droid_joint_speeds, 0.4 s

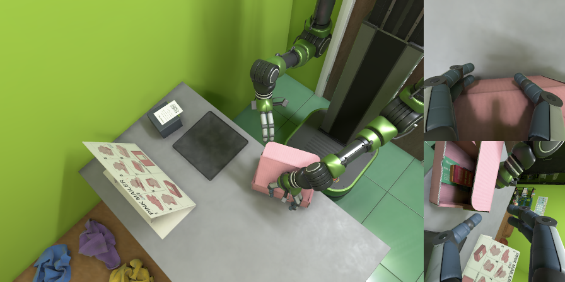R joints -1 -3 122 10 -107 -43, 522 -114 252, 57 59 -57, 36 45 82, 44, tips 0 -31 145, 12 30 146, -12 31 146. L joints -13 14 74 36 -59 99, 621 50 67, 30 3 -95, 22 -98 4, 70, tips 0 44 146, 12 -42 146, -12 -43 146. Torso joints 758. Base. Camera 948 182 1304, -24 -37 -90, -68 72 -12

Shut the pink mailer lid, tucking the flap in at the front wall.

[-0.57, -0.08, 0.08, -0.12, 0.08, 0.53, 0.71, 0.000, 0.009, -0.001, 0.000, -0.006, 0.000, 0.000, -0.003, -0.002, 0.00, 0.00, 0.00, 0.00, 0.00, 0.00, 0.45, 0.000, 0.000, 0.000, 0.000, 0.000, 0.000, 0.000, 0.000, 0.000, 0.000, 0.000, 0.000, 0.000]
